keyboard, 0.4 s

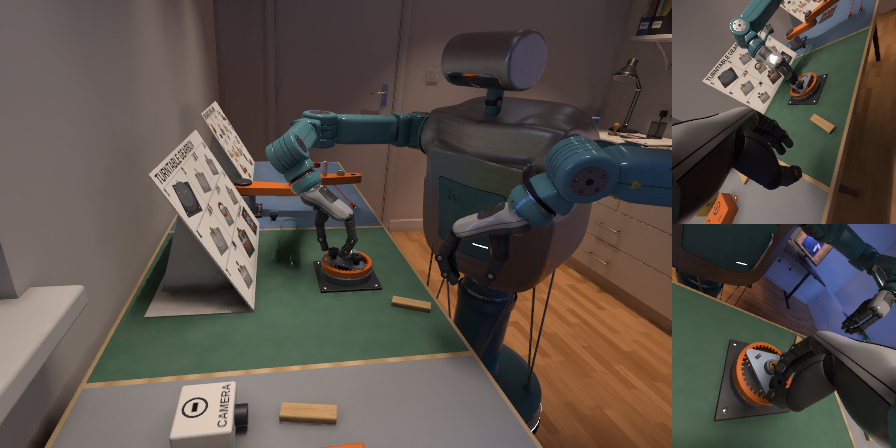R 12 369 757, 0 100 0, 91 0 -40, 25, tips 15 27 125, 24 67 125, 7 67 125. L 226 307 540, 0 100 0, 91 0 -42, 29, tips 15 -25 124, 24 -69 125, 6 -68 125. Base. Camera 440, 2 38 92, 100 -5 0

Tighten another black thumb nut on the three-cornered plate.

R> f2 q45 l1 x1
